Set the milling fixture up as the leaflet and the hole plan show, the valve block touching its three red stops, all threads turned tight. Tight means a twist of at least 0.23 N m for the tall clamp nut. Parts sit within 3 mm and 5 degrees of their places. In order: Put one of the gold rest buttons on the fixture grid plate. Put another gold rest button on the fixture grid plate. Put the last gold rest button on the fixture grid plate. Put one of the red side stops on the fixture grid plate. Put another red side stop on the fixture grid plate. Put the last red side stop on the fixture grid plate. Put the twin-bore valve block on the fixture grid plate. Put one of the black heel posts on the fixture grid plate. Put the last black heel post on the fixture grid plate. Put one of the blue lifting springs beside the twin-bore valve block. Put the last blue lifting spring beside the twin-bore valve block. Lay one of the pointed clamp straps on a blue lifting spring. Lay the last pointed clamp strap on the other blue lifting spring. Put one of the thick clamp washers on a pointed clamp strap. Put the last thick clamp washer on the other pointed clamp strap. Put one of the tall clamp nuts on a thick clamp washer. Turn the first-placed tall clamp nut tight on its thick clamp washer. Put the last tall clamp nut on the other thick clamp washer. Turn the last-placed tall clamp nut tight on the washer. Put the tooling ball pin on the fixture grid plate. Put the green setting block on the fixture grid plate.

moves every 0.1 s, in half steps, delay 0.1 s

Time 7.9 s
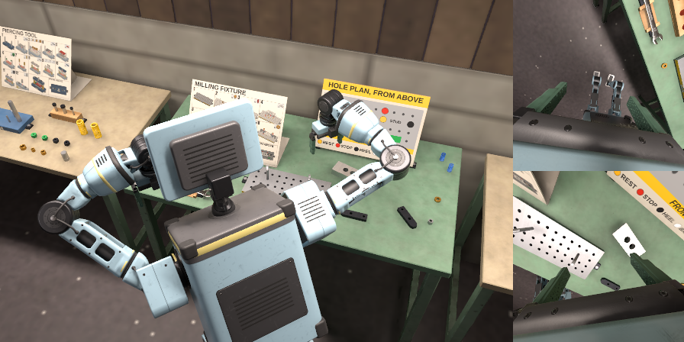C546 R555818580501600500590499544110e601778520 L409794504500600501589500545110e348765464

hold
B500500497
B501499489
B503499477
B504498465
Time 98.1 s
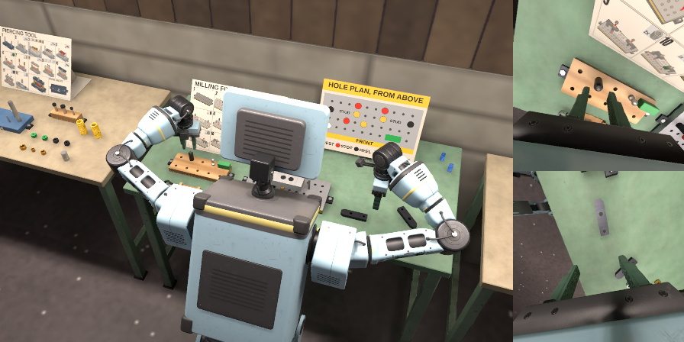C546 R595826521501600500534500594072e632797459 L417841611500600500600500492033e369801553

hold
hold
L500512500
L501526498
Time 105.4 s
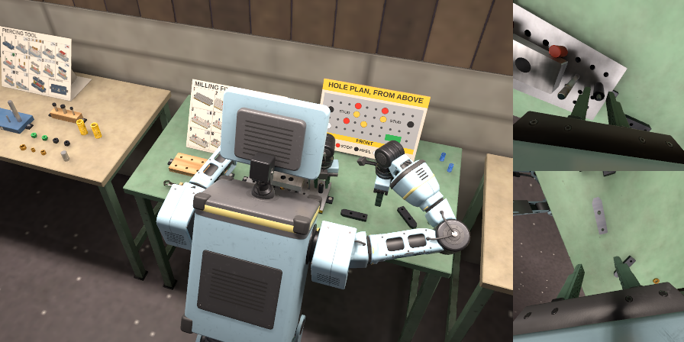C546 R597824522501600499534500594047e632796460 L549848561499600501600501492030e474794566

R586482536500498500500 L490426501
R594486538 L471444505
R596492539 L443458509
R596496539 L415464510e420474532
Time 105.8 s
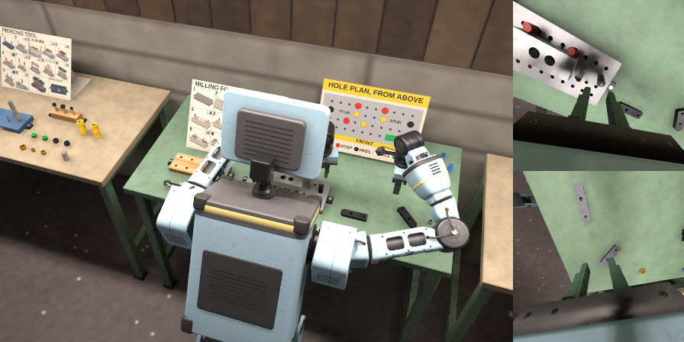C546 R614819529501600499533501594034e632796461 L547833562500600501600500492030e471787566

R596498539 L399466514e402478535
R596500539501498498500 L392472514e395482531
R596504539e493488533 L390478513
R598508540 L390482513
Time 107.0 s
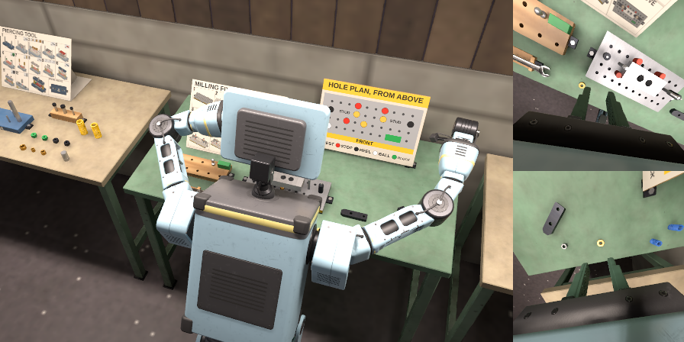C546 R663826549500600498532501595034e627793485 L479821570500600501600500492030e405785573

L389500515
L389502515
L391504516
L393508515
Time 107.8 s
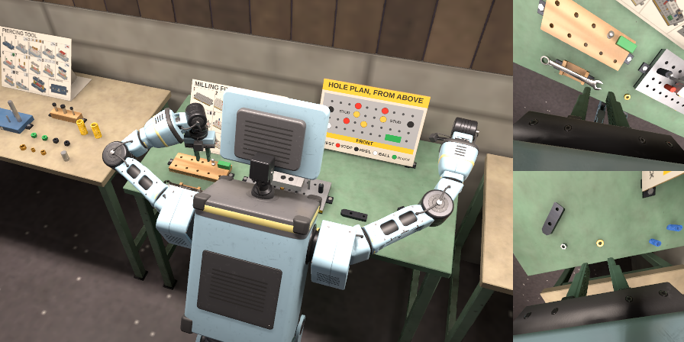C546 R663826549501600499532501595034e627793485 L435824575501600500600499492030e367795551

hold
hold
L500498500
hold
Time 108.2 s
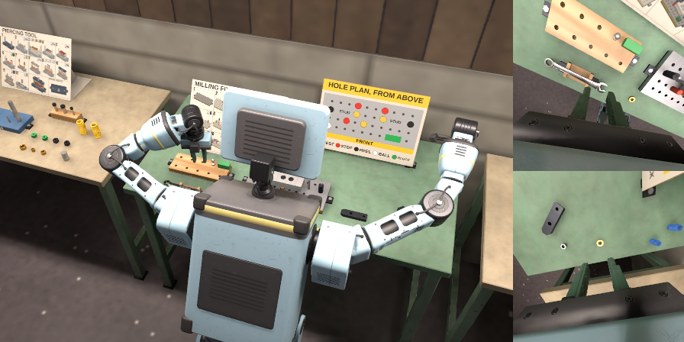C546 R663826549501600499532501595034e627793485 L433825575500600501600500491030e366796549

hold
L499498502
hold
hold
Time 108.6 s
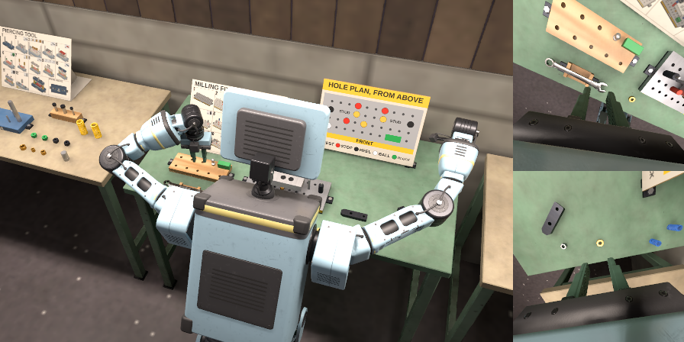C546 R663826549501600499532501595034e627793485 L433825575500600501600500492030e366796549

hold
B503500500
B514499499
B528498498
R505506508498498499500 B542497497
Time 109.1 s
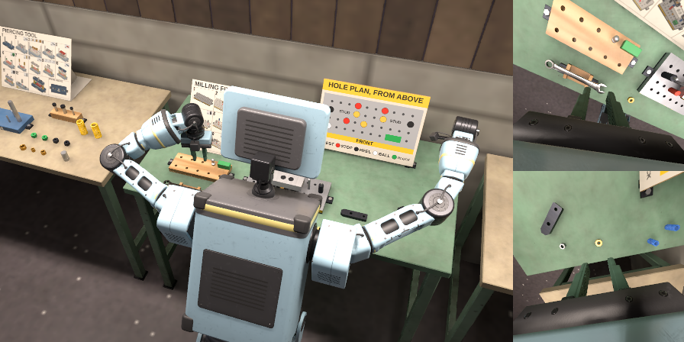C546 R664825551501600499532500595034e628793486 L434824578500600501600500491030e367796551

B553497496
B559496496
B560496496
B557496496
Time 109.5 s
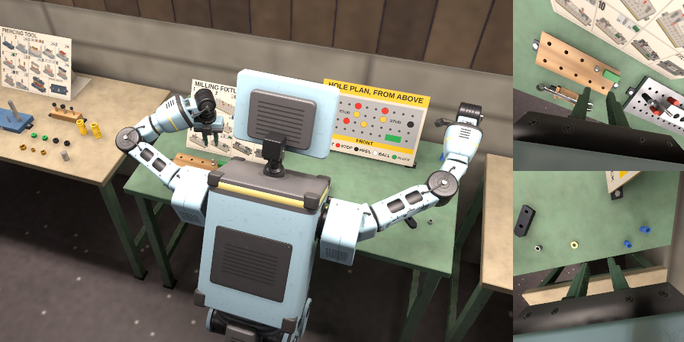C546 R674826571501600498532501595034e636793504 L444825601500600501600500490030e376796572

B550497497
B539498498
B525499498
B511499499
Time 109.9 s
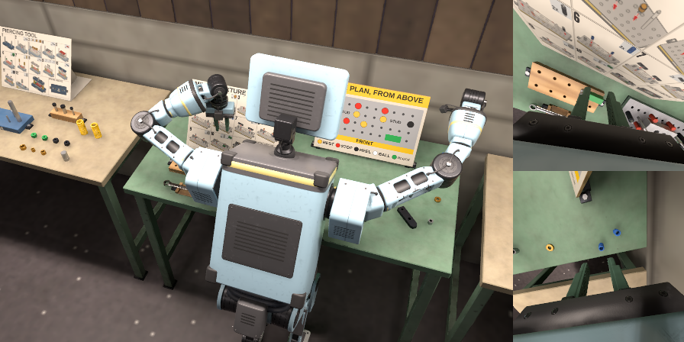C546 R683826589501600498533501594034e645793523 L453825620500600500599500489030e385796593

hold
hold
hold
hold
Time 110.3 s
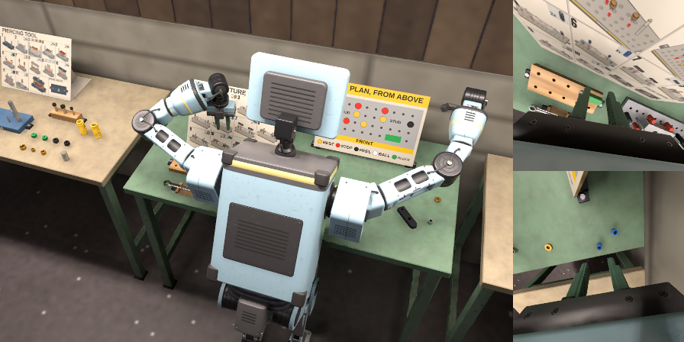C546 R684826589501600499533501594034e646793526 L454825620500600501599500489030e386796596

hold
hold
hold
R498526499
R498556499
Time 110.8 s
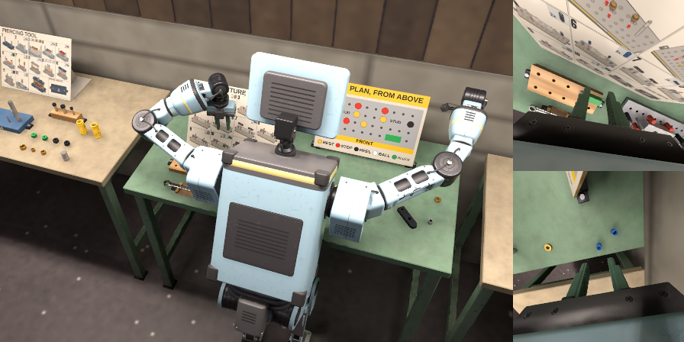C546 R684826589501600498533501594034e646793526 L454825621500600501599500489030e386796596

R499582497
R498592499502500501500
R497586498
R497566498
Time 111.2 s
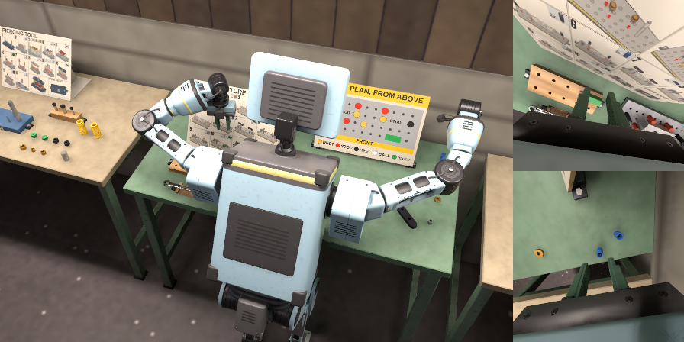C546 R683842589501600499533501594034e648801522 L454825621500600501599500489030e386796596

R498536499
hold
R500500500
hold
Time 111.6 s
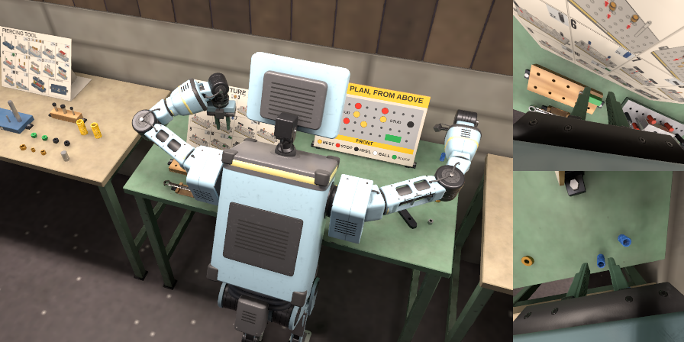C546 R683851588501600499533501594034e649805520 L454825621500600501599500489030e386796596

R503502499
R512514500
R520526498499500502500
R515526498
R506520499
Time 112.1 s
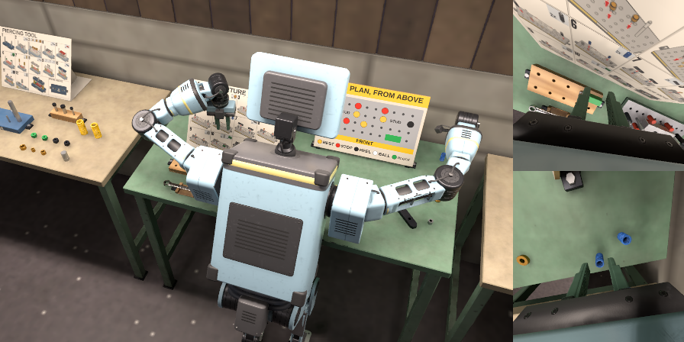C546 R685854588501600499533501594034e648806521 L454825621500600501599500489030e386796596

R500512500
R500510500
hold
hold
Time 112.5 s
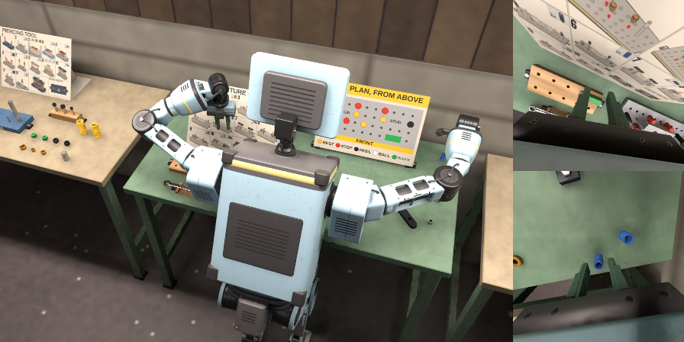C546 R686857588500600499533501594034e648807521 L454825621500600501599500489030e386796596

R500500500500502500466
hold
hold
hold
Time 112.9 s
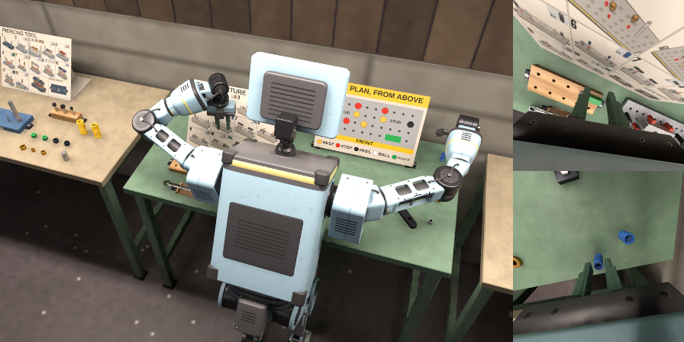C546 R686857588500600499534501594017e648807521 L454825621500600501599500489030e386796596

hold
hold
R482484491e505490477
R461470483e510486459
R433464474e512486444
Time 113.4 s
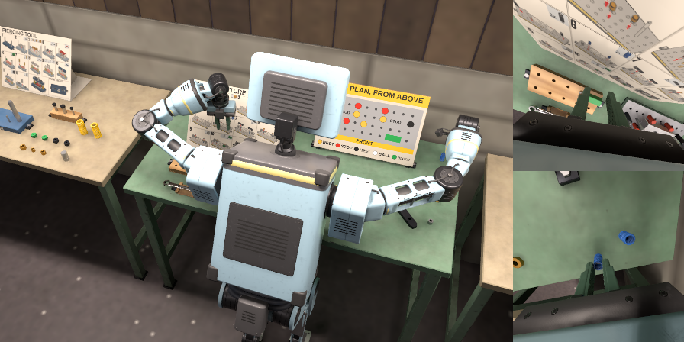C546 R684856588500600499534501594016e649806520 L454825621500600501599500489030e386796596

R408468473
R395474471
R391474474
R392478477
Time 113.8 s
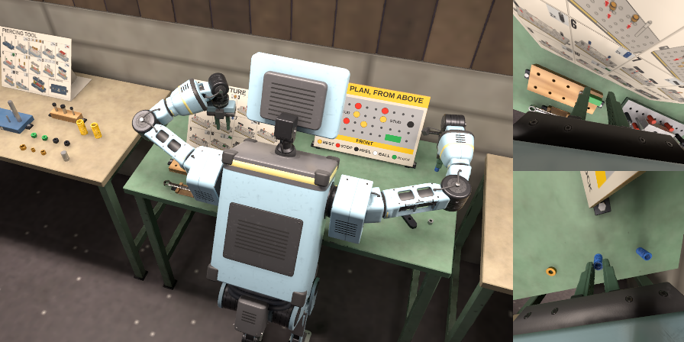C546 R667849582501600499534500594016e651804507 L454825621500600501599500489030e386796596

R390478480
R389480482
R389480482
R389480484e500488507
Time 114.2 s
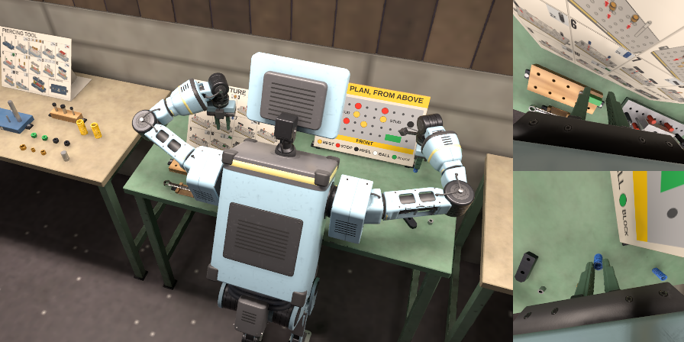C546 R644844578502600499534500594016e651804502 L454825621500600501599500489030e386796596

R388480486
R389480489
R388482490499498502500
R388482490
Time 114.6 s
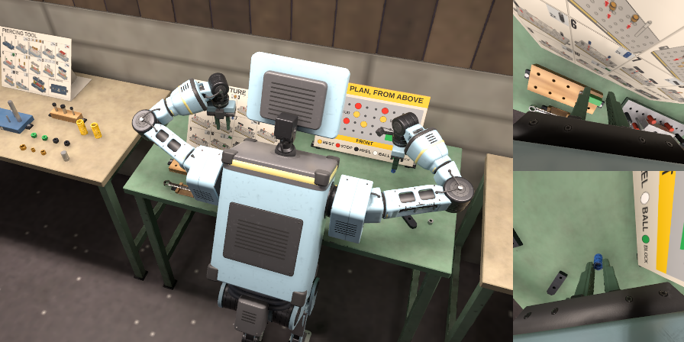C546 R620840574501600500534500594016e651802506 L454825621500600501599500489030e386796596

R388482490e489480562
R388482493e486478571
R387484495e476474579
R386484497
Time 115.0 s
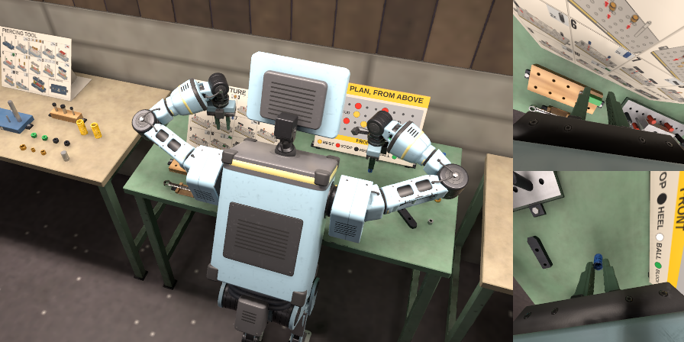C546 R593836572501600500533500594016e647797523 L454825621500600501599500489030e386796596

R388482498
R388484498
R388486498
R387486499
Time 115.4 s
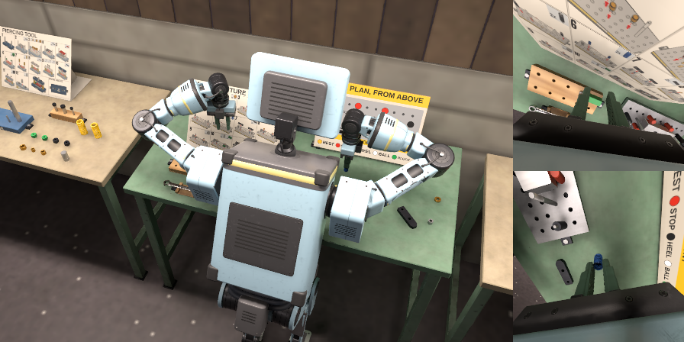C546 R572833572501600500533500594016e640793539 L454825621500600501599500489030e386796596

R387486502e420464589
R389486503e414462580
R388486505e409464573
R389488508
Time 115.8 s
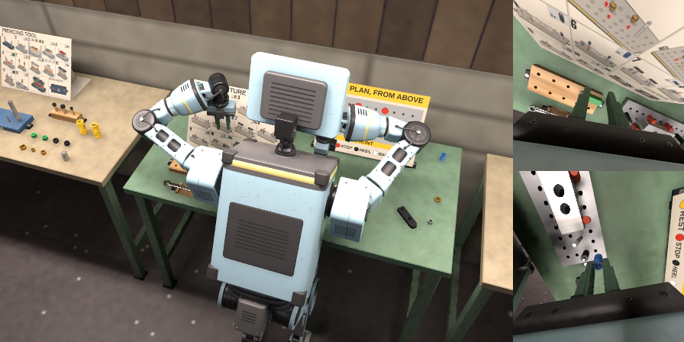C546 R548830572501600500533499594016e623785558 L454825621500600501599500489030e386796596

R389490510
R389490510
R390492513
R391494519e395482531
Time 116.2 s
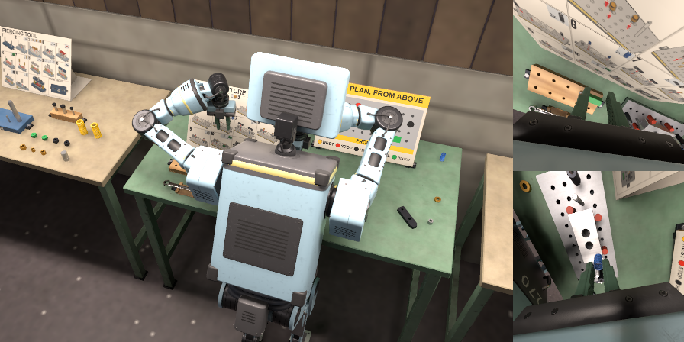C546 R524827574501600500533500594016e601779571 L454825621500600501599500489030e386796596

R398498523e401486522
R416506525
R442514525
R472510515
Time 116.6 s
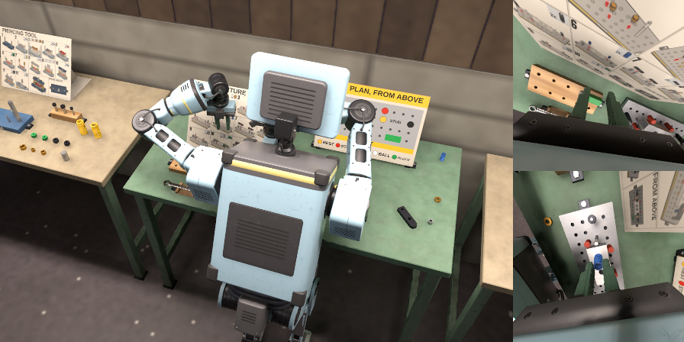C546 R502827578501600500533500594016e579777577 L454825621500600501599500489030e386796596

R491504506502500501500
hold
hold
hold
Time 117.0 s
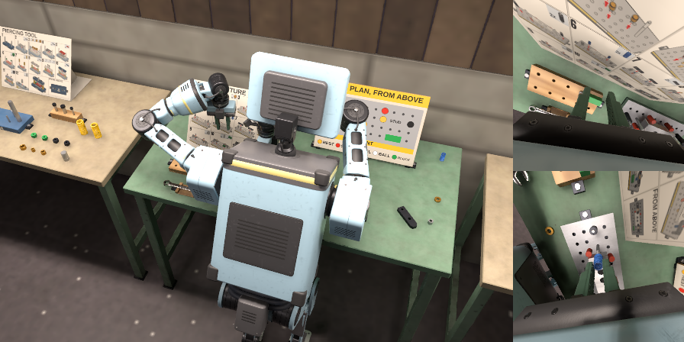C546 R498829579500600501533499594016e576778577 L454825621500600501599500489030e386796596

R501504498
R501508498
R501510498
R500512500
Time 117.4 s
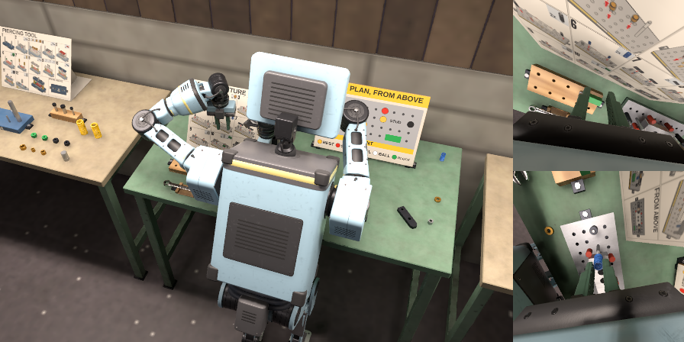C546 R499830579500600501533499594016e576778578 L454825621500600501599500489030e386796596

R500512500
R500510500
hold
hold
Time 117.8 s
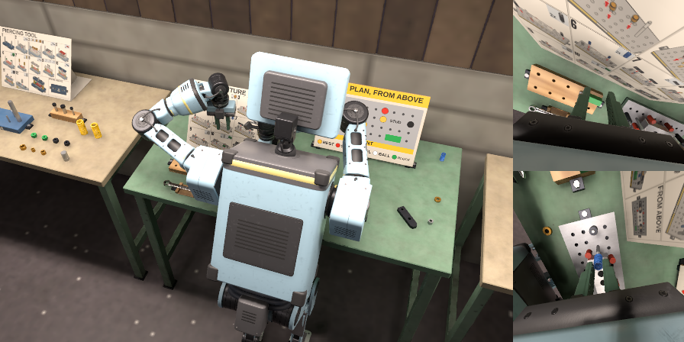C546 R499832579500600501533499594016e576780578 L454825621500600501599500489030e386796596

hold
R500522500
R500544500
R500556500
R500554500e501520506
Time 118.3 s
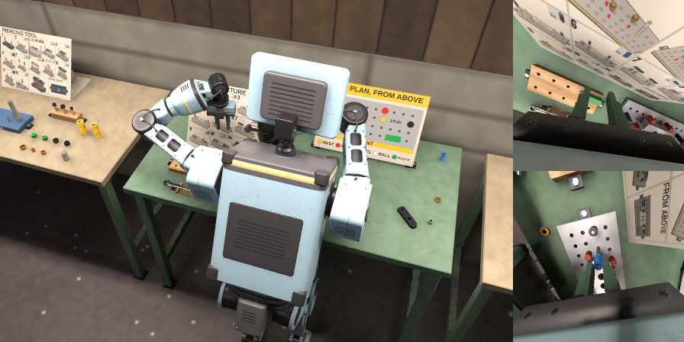C546 R499837579500600501533499594016e576782579 L454825621500600501599500489030e386796596

R500554500
R500550500
R502536501
R500520500
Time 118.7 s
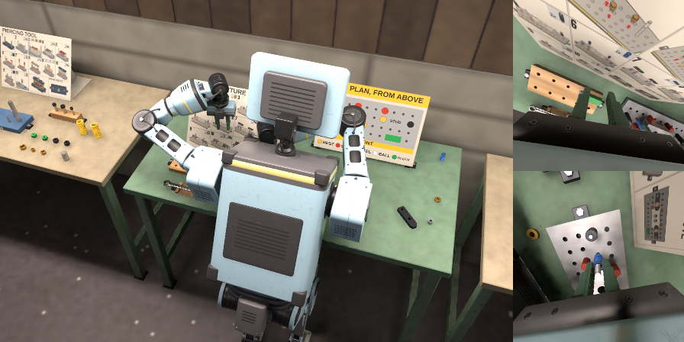C546 R499848579500600501533499594016e576787580 L454825621500600501599500489030e386796596

R500508500
R500504500
hold
hold
R500502500500500500511
